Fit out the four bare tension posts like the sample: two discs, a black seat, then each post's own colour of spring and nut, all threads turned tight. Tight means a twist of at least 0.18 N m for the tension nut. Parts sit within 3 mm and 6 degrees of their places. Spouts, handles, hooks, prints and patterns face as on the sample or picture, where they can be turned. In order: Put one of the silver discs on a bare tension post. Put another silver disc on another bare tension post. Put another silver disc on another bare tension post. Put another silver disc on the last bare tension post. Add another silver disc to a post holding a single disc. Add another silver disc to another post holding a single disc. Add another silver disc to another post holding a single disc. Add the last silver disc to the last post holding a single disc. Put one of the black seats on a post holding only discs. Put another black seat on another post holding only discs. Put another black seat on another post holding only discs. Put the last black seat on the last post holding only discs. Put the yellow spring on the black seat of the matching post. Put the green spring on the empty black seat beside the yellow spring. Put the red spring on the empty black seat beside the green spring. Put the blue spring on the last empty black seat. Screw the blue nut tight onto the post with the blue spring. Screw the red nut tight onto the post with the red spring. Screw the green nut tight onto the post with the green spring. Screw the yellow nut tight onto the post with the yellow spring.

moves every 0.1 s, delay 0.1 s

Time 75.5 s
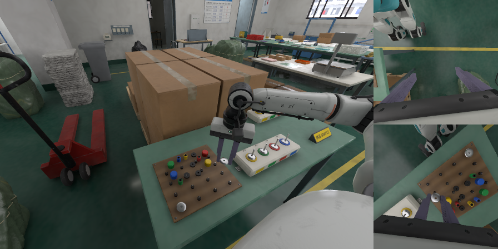C536 R537610342499600500405499532032e607543314 L380565248500600500419500441128e384510174

R547492522
R547494522
R547496523
R547498523e510499487
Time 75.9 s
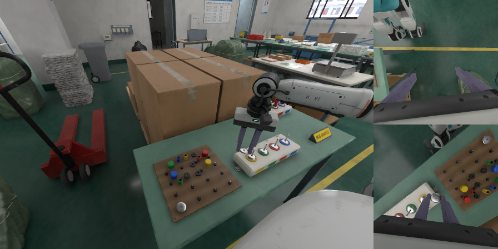C536 R558607352499600500405500532032e615539304 L380565248500600500419500441128e384510174

R547499522
R548500522
R548500522
R547500523
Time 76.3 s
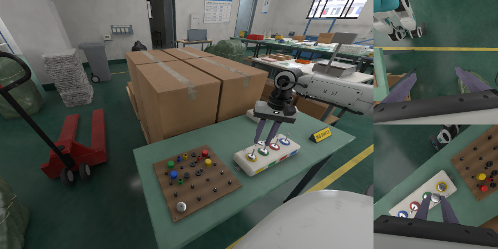C536 R579606362499600500405500532032e618538298 L380565248500600500419500442128e384509174

R547501523
R539504519
R526510513
R514511507
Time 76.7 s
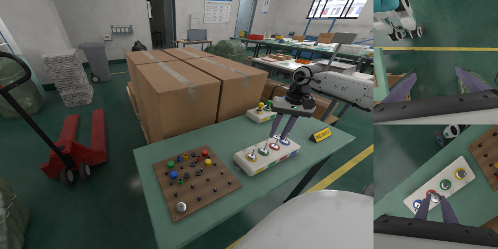C536 R598607372499600500405499532032e618538299 L380565248500600500419500441128e384509174

hold
hold
hold
R500500500
